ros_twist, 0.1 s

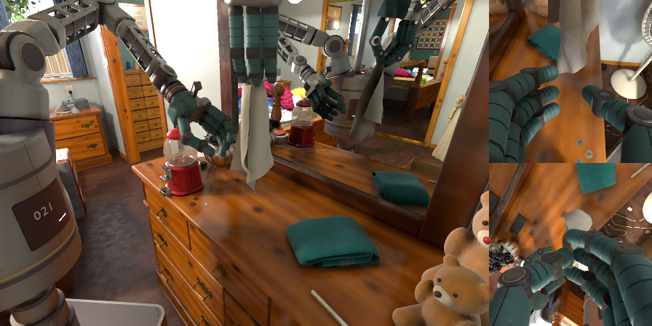R 730 144 490, 2 14 -99, -9 -99 -14, 0, tips 0 -11 232, 37 5 233, 0 16 237, -37 2 232. L 594 265 243, 63 -53 -57, -64 -77 1, 38, tips 0 35 232, 37 -32 234, 0 -32 234, -37 -32 234. Camera 748 -547 562, -7 90 -42, 100 7 -1

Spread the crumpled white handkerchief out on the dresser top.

right_twist: {linear: {x: 0.006, y: 0.009, z: 0.001}, angular: {x: -0.01, y: 0.01, z: -0.35}}
right_gripper: {position: 0.000}
right_thumb: {thumb_x: 0.000, thumb_y: 0.000, thumb_z: 0.000}
right_index: {index_x: 0.000, index_y: 0.000, index_z: 0.000}
right_middle: {middle_x: 0.000, middle_y: 0.000, middle_z: 0.000}
right_ring: {ring_x: 0.000, ring_y: 0.000, ring_z: 0.000}
left_twist: {linear: {x: 0.003, y: 0.007, z: 0.001}, angular: {x: 0.00, y: 0.00, z: 0.00}}
left_gripper: {position: 0.039}
left_thumb: {thumb_x: 0.000, thumb_y: 0.000, thumb_z: 0.000}
left_index: {index_x: 0.000, index_y: 0.000, index_z: 0.000}
left_middle: {middle_x: 0.000, middle_y: 0.000, middle_z: 0.000}
left_ring: {ring_x: 0.000, ring_y: 0.000, ring_z: 0.000}
